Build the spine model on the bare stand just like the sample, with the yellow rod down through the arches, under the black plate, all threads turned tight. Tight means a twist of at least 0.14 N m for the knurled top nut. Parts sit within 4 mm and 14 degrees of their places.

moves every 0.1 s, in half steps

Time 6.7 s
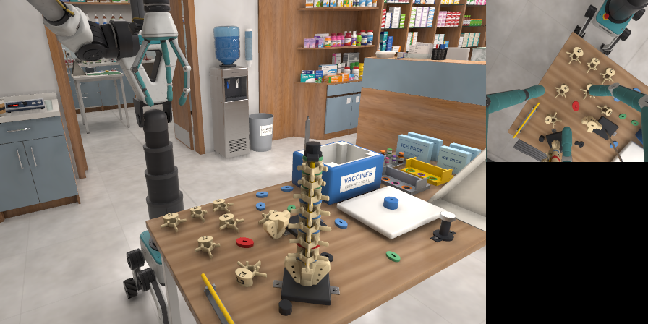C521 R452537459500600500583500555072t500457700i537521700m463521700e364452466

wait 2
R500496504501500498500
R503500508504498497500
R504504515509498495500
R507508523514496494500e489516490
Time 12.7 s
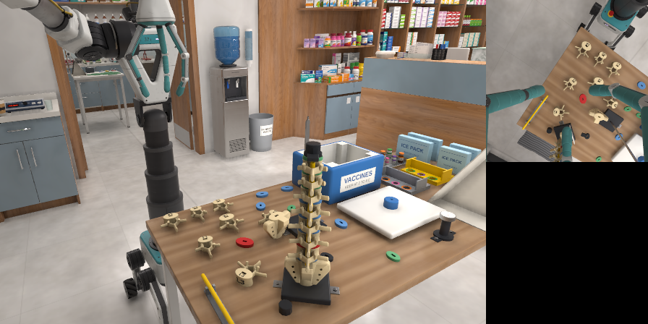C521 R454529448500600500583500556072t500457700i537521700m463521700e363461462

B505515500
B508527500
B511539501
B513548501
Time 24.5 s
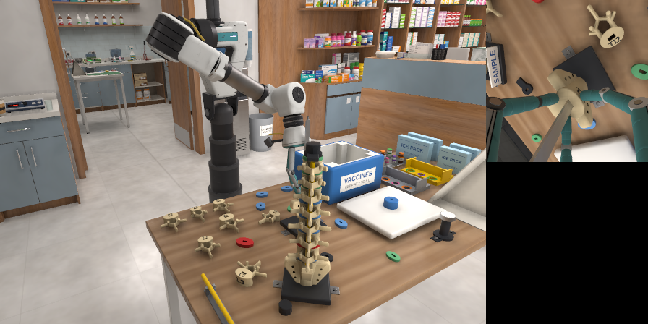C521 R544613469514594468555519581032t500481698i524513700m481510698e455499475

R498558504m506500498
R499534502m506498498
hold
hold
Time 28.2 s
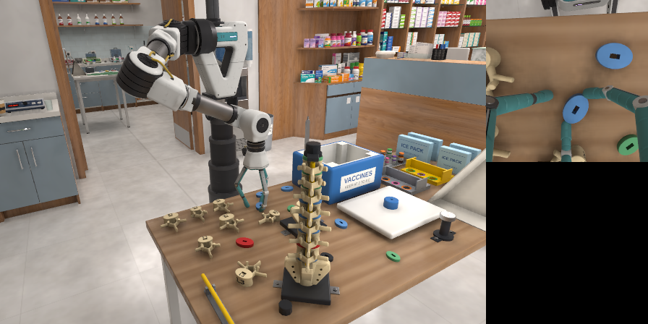C521 R509637501500600500600500494050t500471699i529516699m472515699e433522476

Rt500504499i492496498m507497498
Ri492496499
Rm507498499
hold
R497496501i493498499
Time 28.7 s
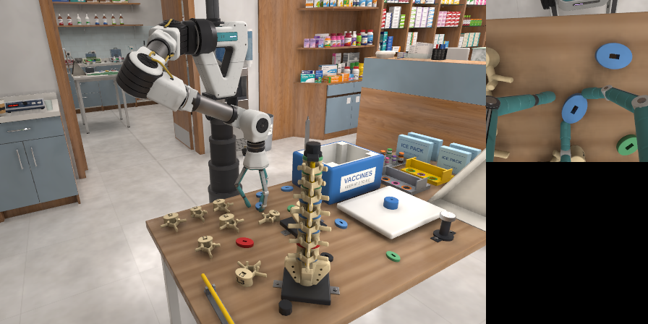C521 R510637502500600500600500494045t500475698i528514699m472513699e432522476

R497488501
R499482502
R501474503e497482496
R501462503e494472495
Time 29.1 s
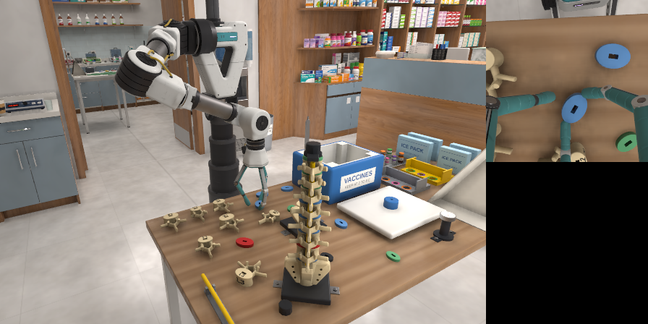C521 R509635501500600500600500494045t500475698i528514699m472513699e432521476

R503444504498502499500
R510418503498508499500
R517394502500516500500
R528376502500524500500
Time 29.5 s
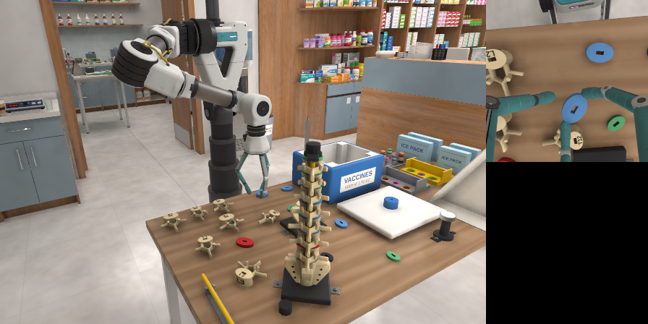C521 R511622501501600500599499489045t500475698i528514699m472513699e431515475

R535366501500532500500e508430493
R540362499499536502500
R542360496501540503500
R545360490502540501500
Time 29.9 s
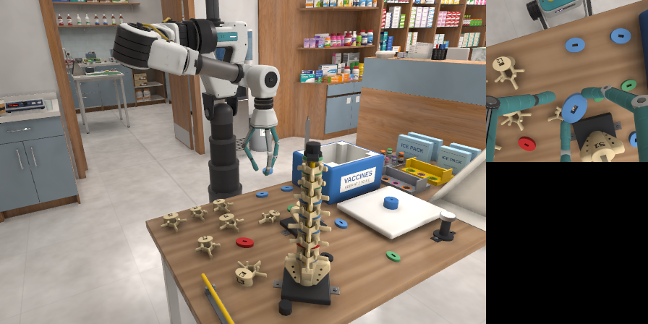C521 R517600501500600500595500469045t500475698i528514699m472513699e433504474

R546360487502540501500
R546362478500540500500
R547364472500540500500e520424505
R546366464500542500500
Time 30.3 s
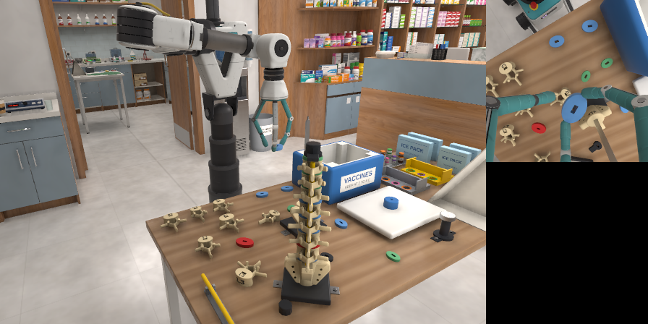C521 R525579496501600500586499449045t500475698i528514699m472513699e436493474

R549368459500542500500
R548370452500542500500
R548374446499540502500
R546376440499540502500e532444513
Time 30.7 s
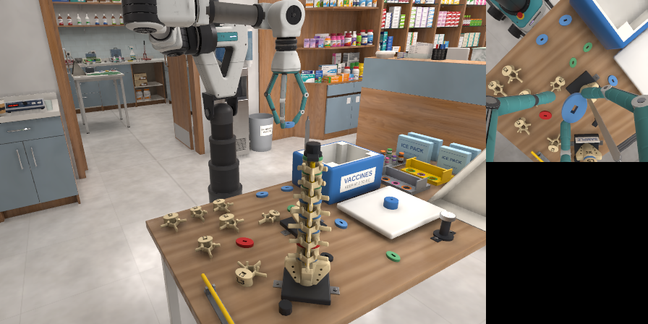C521 R532559488500600500572500431045t500475698i528514699m472513699e441482475

R547378438500540500500e537442516
R546378436500538500500e536444517
R545386439500538500500e541452517
R536418448500532500500e538466514
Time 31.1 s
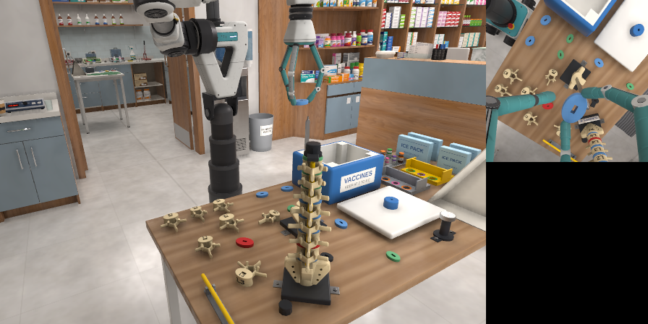C521 R539540478500600500556500417045t500475698i528514699m472513699e447473478

R530452461500524500500
R518480477498514499500
R508492488498508499500
hold
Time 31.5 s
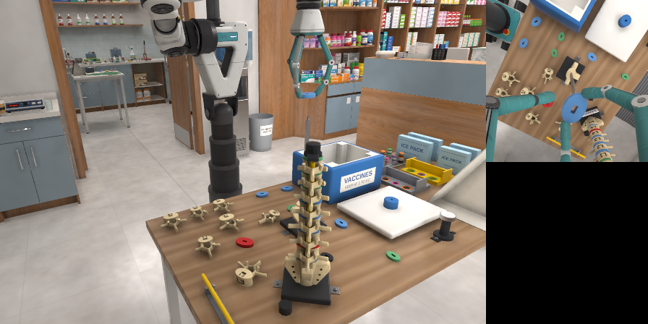C521 R542537473500600500548500413045t500475698i528514699m472513699e451471479

hold
hold
R504516500499502502500
R506536496501506503500
R508554497
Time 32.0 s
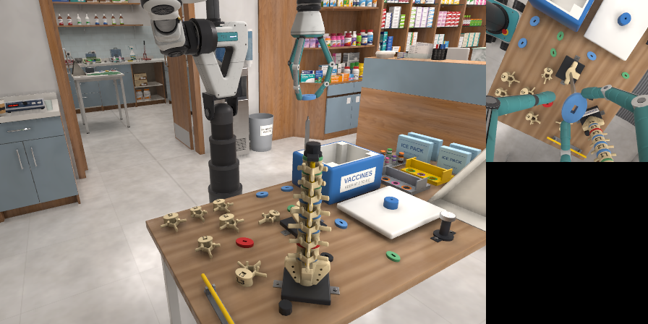C521 R543539473500600500547500412045t500475698i528514699m472513699e451472479

R505558498
R504556502
R501548503
R501542503
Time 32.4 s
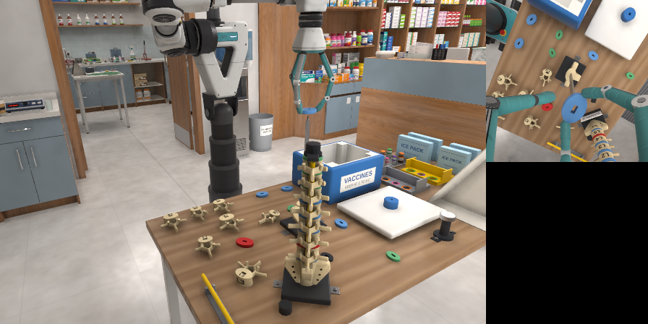C521 R543547472499600501546501411045t500475698i528514699m472513699e452476478

R501540503498502499500
R500544504495502497500e494516495
R497554505489500495500
R497568507482500491500
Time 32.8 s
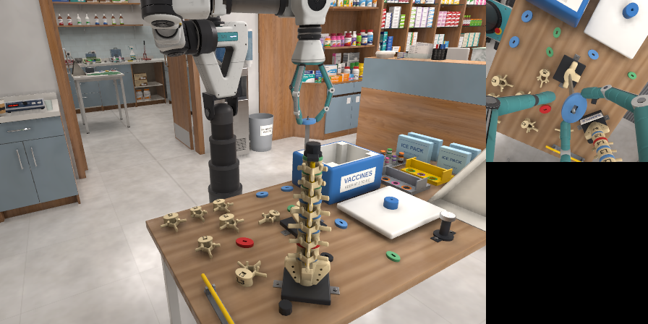C521 R543555472500600498545499411045t500475698i528513699m472513699e451479477

R496580509476500486500
R495588511470500483500
R497592512470500483500
R499600511477500487500e480548490
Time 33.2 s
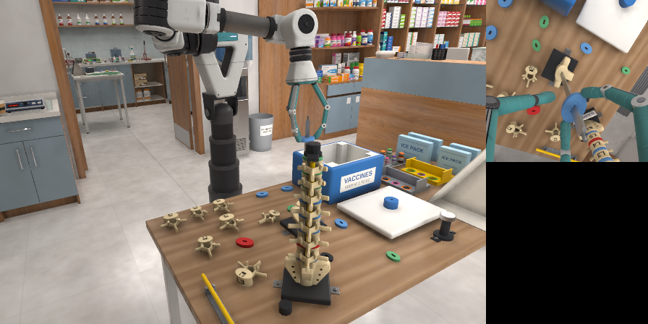C521 R543569472507598484544482412045t500475698i528513699m473513699e447485475

R500610509485500490500e493554492
R501622507
R500632504
R500638504e514578498
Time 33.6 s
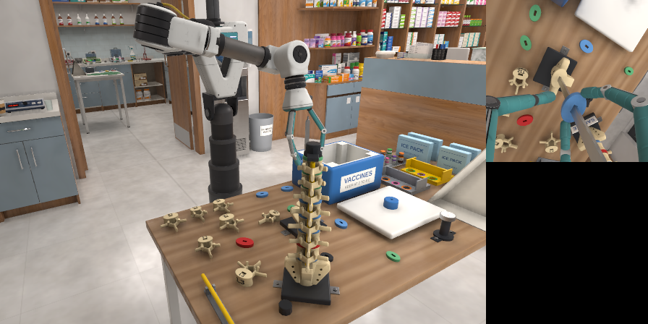C521 R543588472511597478543475413045t500475698i528513699m473513699e448495474

R501638503e515578501
R500626504e514572502
R498608504e513566504
R498580504e507550503
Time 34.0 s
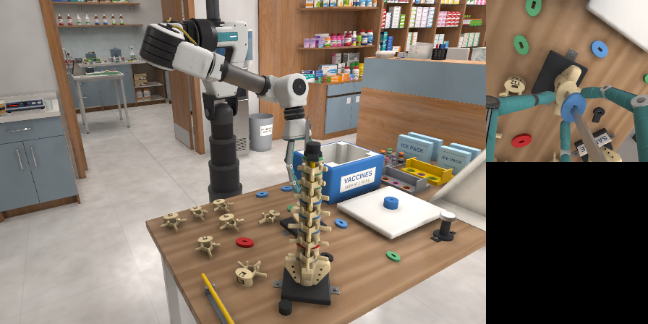C521 R543609472511597478543475413045t500475698i528513699m473513699e450506475

R500556504
R500532504
R501516503
hold
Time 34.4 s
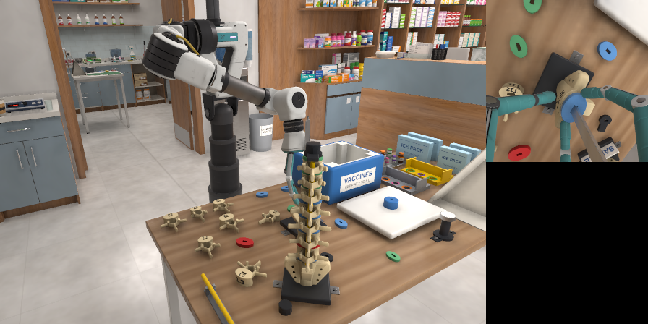C521 R543616472511597477543475414045t500475698i528513699m472513699e451510475

hold
hold
hold
hold
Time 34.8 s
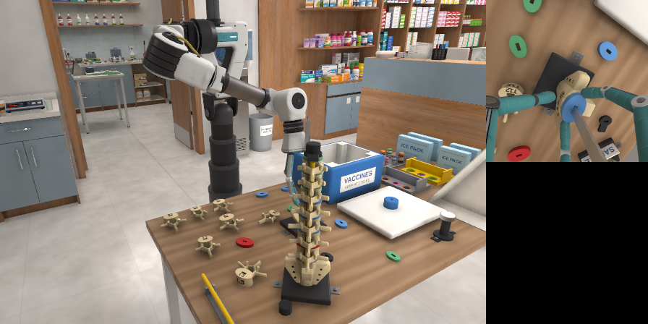C521 R543616472512597477543475414045t500475698i528513699m472513699e451511475

R499496502t500499500i494500499m506500499
R499492502t500494501i499502500m501502500
R499480506t500488501i504505500m496506500
R496468513t500488501i506506500m494506500
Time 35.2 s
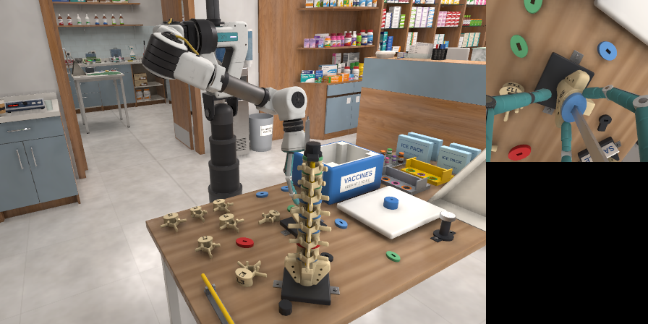C521 R543615473512597477543475414056t500465699i530517699m470517699e451510475

R483460536i506505500m494505500
R464460560500498500500i503502500m497502500e467480495
R436470569498498499500e447482495
R408486562496496498500
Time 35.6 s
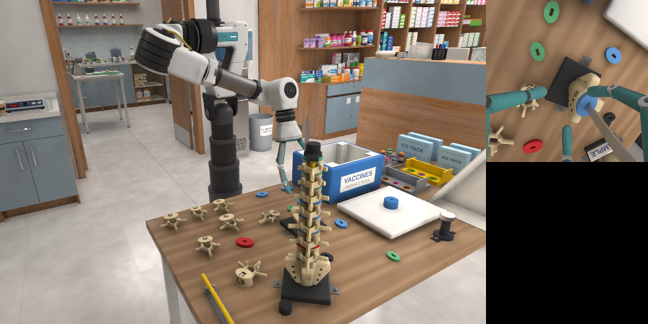C521 R536610481512597477544474414066t500461699i534520699m466520699e446507474

R386504538495496497500
R372516512493494497500
R365526495491494496500
R365528486491492496500e349514523
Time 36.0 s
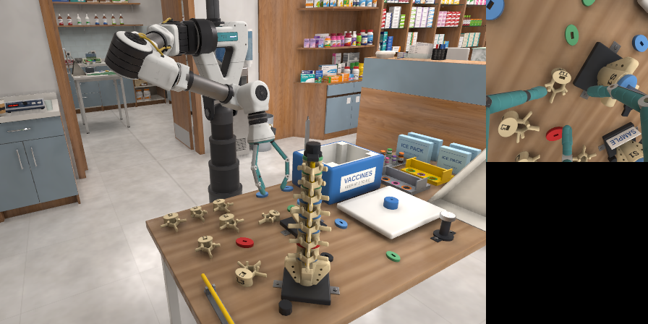C521 R516612482515595473546469417066t500461699i534520699m466520699e428509474

R364528483489492495500e342524537
R365530482489494495500e338530551
R368534483489494495500e342532561
R377538483491494496500e353536571
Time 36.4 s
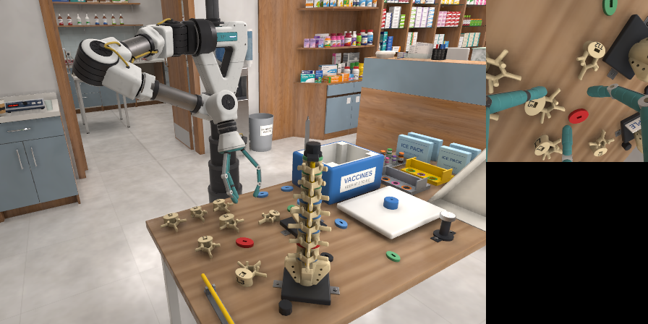C521 R498617478519593469548464420066t500461699i534520699m466520699e403514481

R408548489493494497500e394530558
R439552493
R470540497
hold
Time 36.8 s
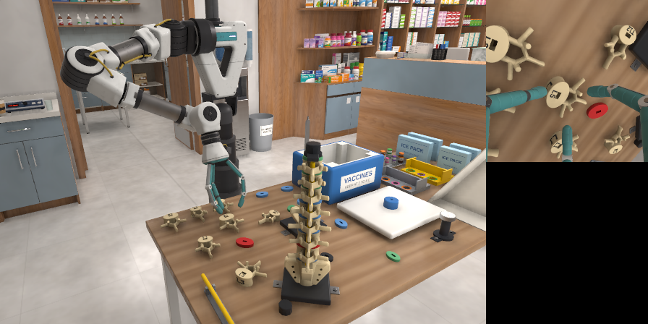C521 R486625476521592467549461422066t500461699i534520699m466520699e390518488

hold
hold
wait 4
R502498501
hold
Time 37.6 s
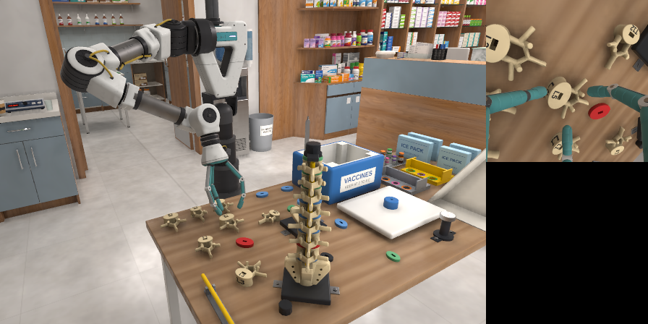C521 R485626476521592467549461422066t500461699i534520699m466520699e390518488

hold
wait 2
R499512502t500505500i496498500m504497500
R499526502
R497538501t500505500i496498500m504498500
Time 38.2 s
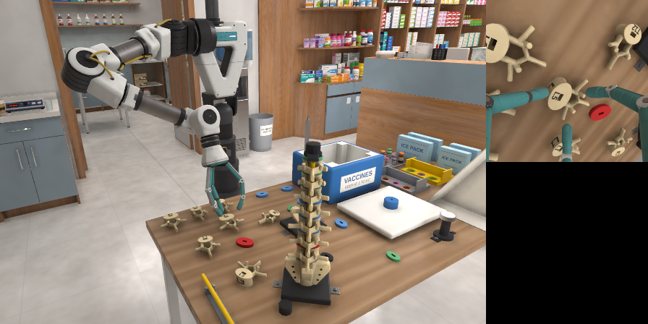C521 R485627476521592467549461422059t500465699i531518699m469518699e390519488

R499542502t500504500i496498500m504498500
R499536502t500505500i496498500m504498500
R501526503t500505500i496498500m504498500
Rt500504500i496498500m504498500
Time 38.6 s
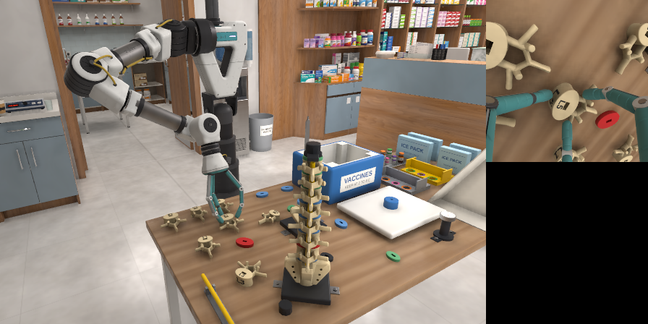C521 R485634476521592467549461422048t500471699i527516699m473516699e392522488

Rt500504500i496498500m504498500
Rt500504500i496497500m504498500
Rt500499500i497497500m499500500
Rt500502499i498498499m503498499
R499500502t500507499i493496498m509494498
Rt500508499i492496498
R501494503
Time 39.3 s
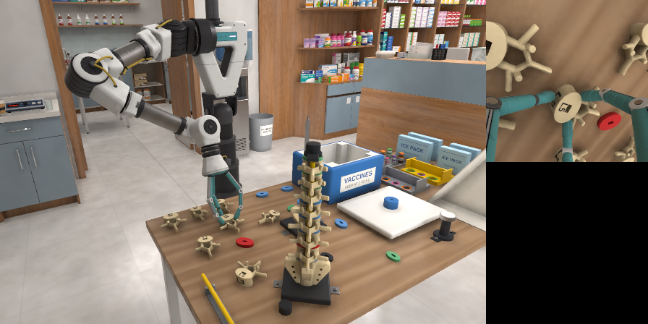C521 R485634476521592467549461422041t500474699i523514699m477514699e392523488

R501470503i492495498m508494498
R503438499
R506408483t500506498i493495498e476454504
R513388464e479442501
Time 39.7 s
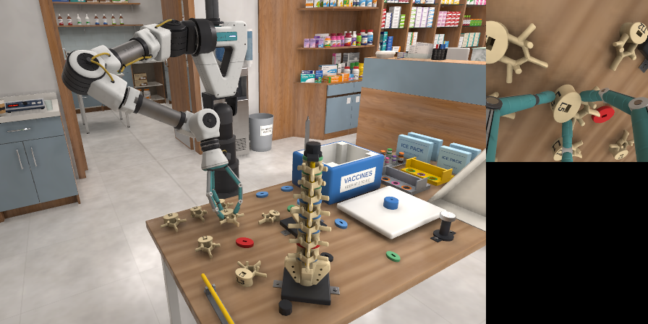C521 R485629476521592467549461422040t500474699i523514699m477514699e390519488

R519382438499500502500
R527382422501502503500
R529382412
R533382409
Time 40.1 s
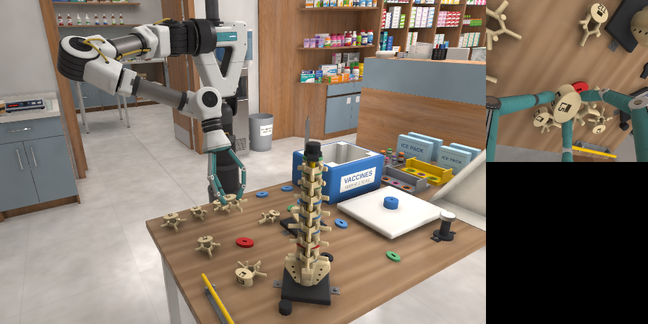C521 R489609463520592467549461422040t500474699i523513699m477514699e389510487

R537380414502502501500
R544376421e528448483
R556372438502504501500e537444478
R566370454e551440473
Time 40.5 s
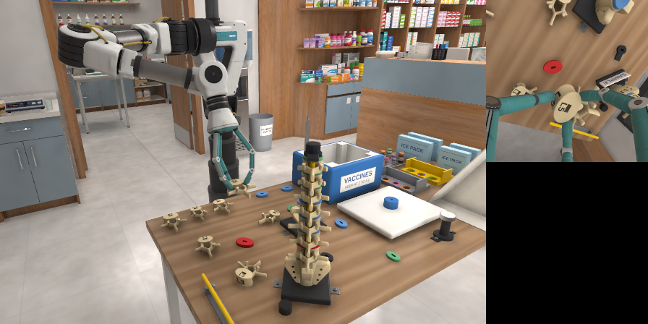C521 R495590450520593468548462421040t500474699i523513699m477514699e393502485

R577372477501504503500
R586374497
R595380519501502503500
R600388537
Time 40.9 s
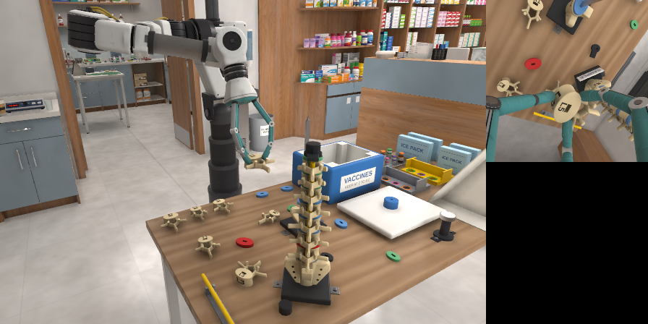C521 R506573447518593468547463420040t500474699i523513699m477514699e405493480

R602396551502502501500e592442480
R604400561
R603404567502504501500
R602406569
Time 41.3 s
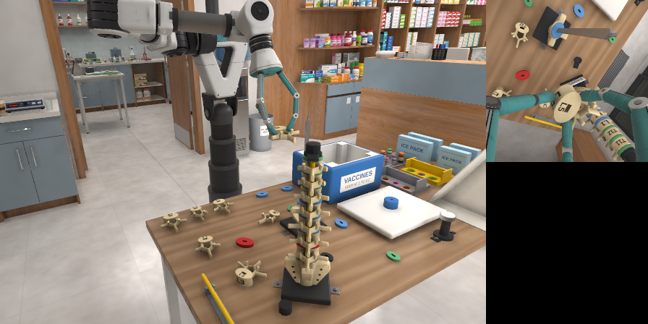C521 R525555456518593469546464419040t500474699i523513699m477514699e421484477

R602408569e602444500
R599412567502502501500e599446506
R583440558e583460507
R562470546e562478505
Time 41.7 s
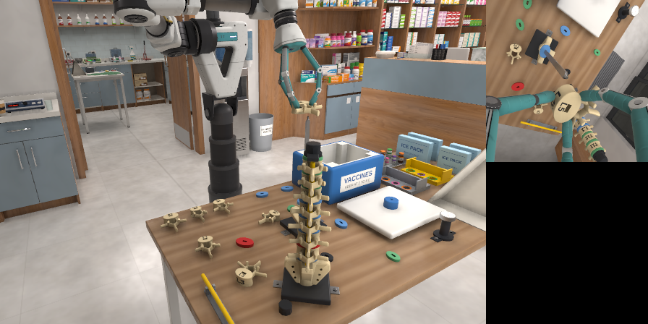C521 R540542466517594470546465418040t500474699i523513699m477514699e437475477

R537492529
hold
hold
hold
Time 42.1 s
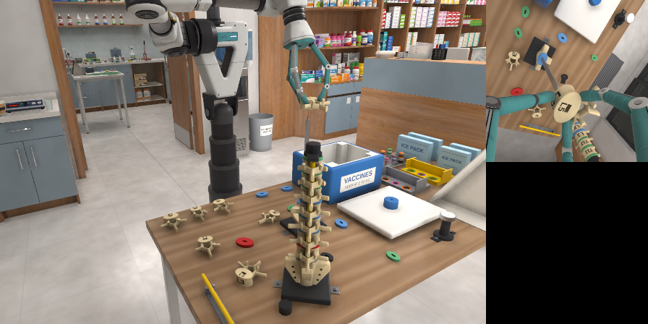C521 R545541469516594470545466418040t500474699i523513699m477514699e442474478

hold
hold
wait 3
R499516506496504498500i492497498m507493497
R501534507494506499500
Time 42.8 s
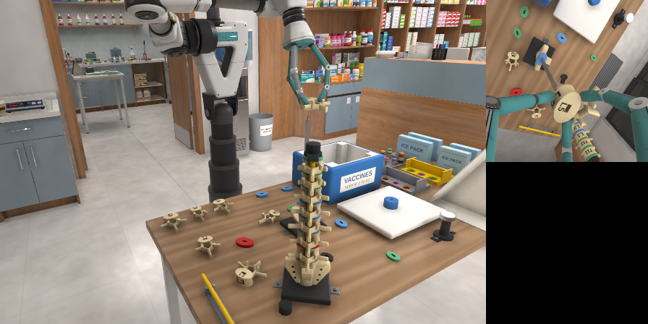C521 R545542469517594469545465418040t500474699i522514699m476513699e442474478

R501544507
R502544505i494496499m509495498
R500542504498502499500
R500546504
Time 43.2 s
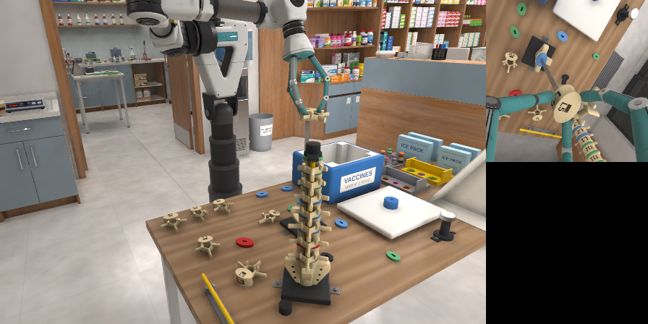C521 R545550470516593467543463417040t500474699i523514699m477514699e443477477

R500566504e499532493
R501590503e500542491
R501616503
R501634503i493495498
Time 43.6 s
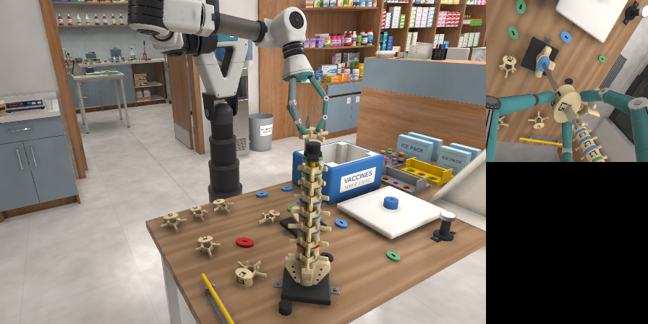C521 R545562469516593467542463417040t500474699i523514699m477514699e444483475

R498644504
R500648504e508582493
R498650504e511580496
R498648504e512580499
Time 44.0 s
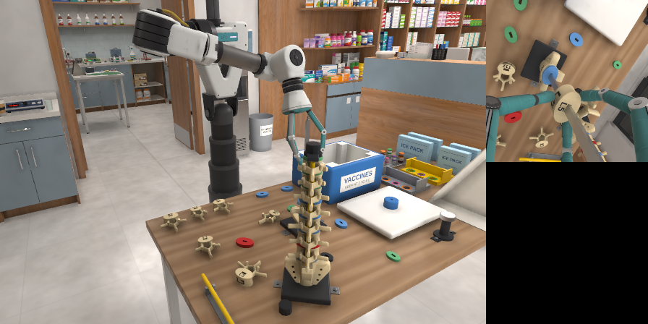C521 R545589469516593467543463417040t500474699i523513699m477514699e446496474

R499634502
R500618504
R500588504
R498562504
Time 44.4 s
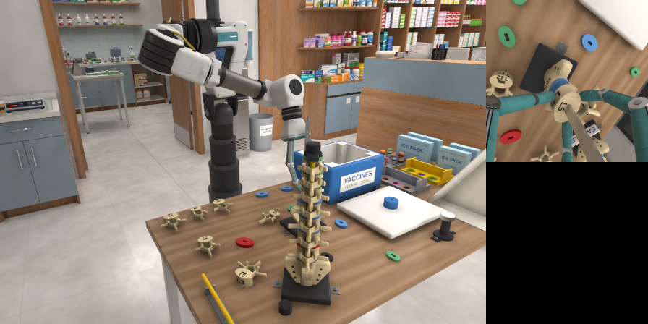C521 R544607470516593467543463417040t500474699i523513699m477514699e449508475

R500534504
R501516503
hold
hold
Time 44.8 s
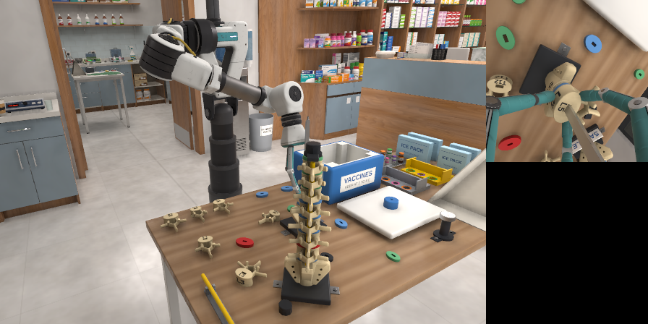C521 R545610470516593467543463417040t500474699i523513699m477514699e449511475

hold
R499496502t500505499i495497498m505495498
R499494502t500502500i498499500m502498500
R500482504t500499500i501500500m500501500
R498468508t500499500i501500500m499501500e495478497
R492450521t500498500i502501500m499501500e493468497
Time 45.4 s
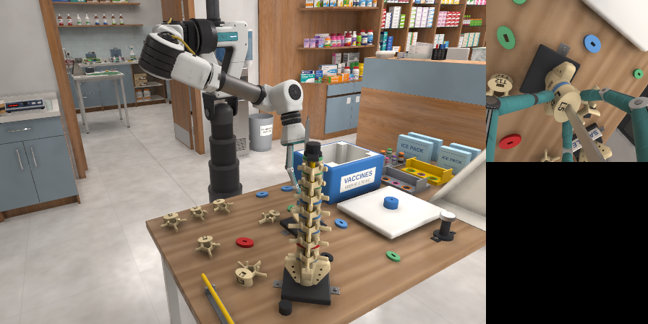C521 R544609470516593467543463417043t500473699i524514700m476515700e449510475

R480442537t500497500i502501500m498501500
R458452555503494504500t500494500i506503500m495503500
R436472560505488509500t500489500i510506500m490505500
R417500529508476515500t500490500i509505500
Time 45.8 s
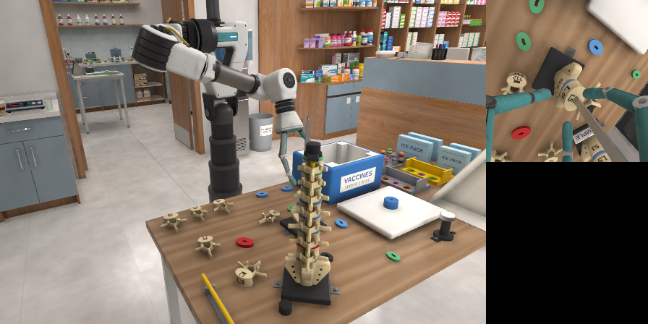C521 R539601476516593468545464418057t500465699i530517699m470518699e444505474

R406524488513466519500e419482499
R402540451516458523500m498501500e415482501
R402546431516454521500e416482504
R405548425516452521500
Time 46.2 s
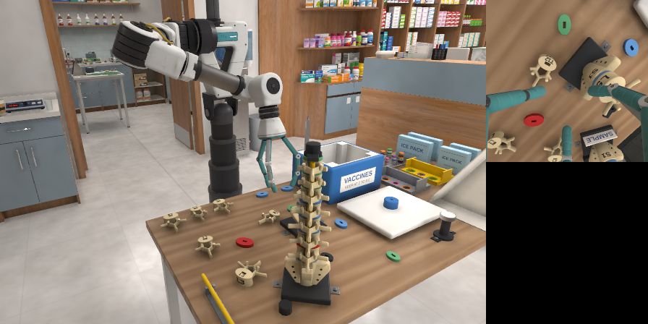C521 R523607472511597478565476428069t500459699i535520699m465520699e432503474

R404550423519452520500
R404548423520452518500
R407548422521452517500
R409552425520452514500e469506505
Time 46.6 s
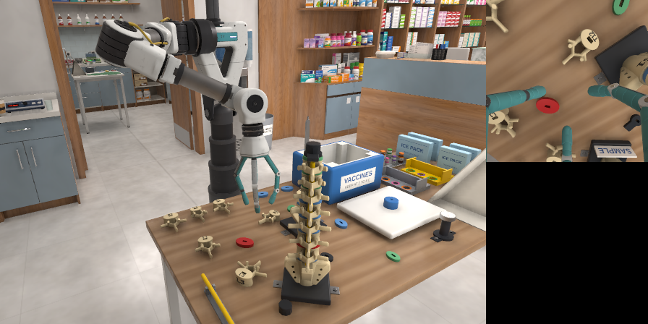C521 R508615460505599490583491446069t500459699i535520699m465520699e422502475

R418558432518456513500e488508503
R438560450514468509500
R461556470506480505500
R481542489503490504500
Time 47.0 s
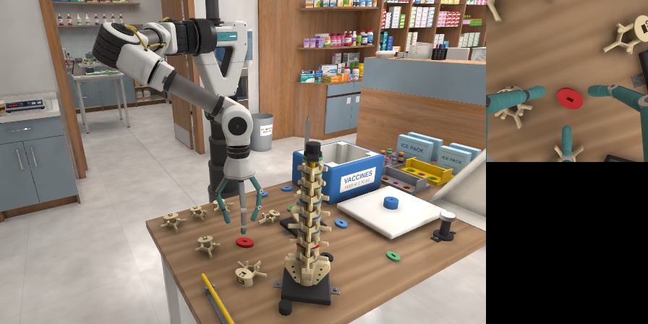C521 R497625451501600500593499463069t500459699i535520699m465520699e421504475

hold
hold
R499502502
hold
